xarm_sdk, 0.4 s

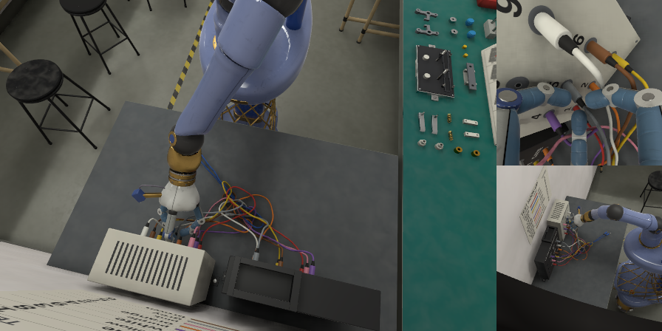R 653 -18 108, 73 -1 -68, -68 -1 -73, 18, tips 0 -18 133, 14 8 132, -14 8 132. Base. Camera 726 165 809, -39 -7 -92, -22 98 2
arm.set_servo_cartesian([652.7, -17.9, 108.0, -133.0, -0.7, -89.9])
arm.set_gripper_position(107)
arm.move_thumb(0.0, -18.3, 132.9)
arm.move_index(13.7, 8.2, 131.7)
arm.move_middle(-14.5, 8.2, 131.8)
base.move(0.0, 0.0, 0.0)

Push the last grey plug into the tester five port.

arm.set_servo_cartesian([642.9, -18.7, 117.2, -133.0, -0.7, -89.8])
arm.set_gripper_position(192)
arm.move_thumb(0.0, -22.1, 132.4)
arm.move_index(23.7, 14.2, 132.7)
arm.move_middle(-19.4, 11.2, 132.8)
